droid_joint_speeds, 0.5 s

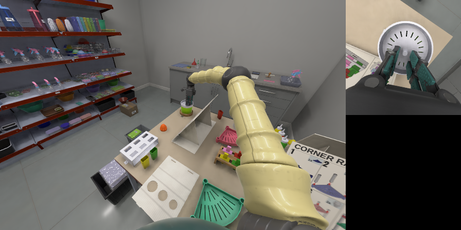R joints 113 31 26 50 142 69 -46, 961 -530 121, 2 0 -100, 68 -73 1, 27. Torso joints 611. Base. Camera 132 -34 657, 76 -30 -58, -37 -93 0

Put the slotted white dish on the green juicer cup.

[0.00, 0.00, 0.00, 0.01, 0.00, 0.00, 0.00, 0.93, 0.000, 0.000, 0.000, 0.000]
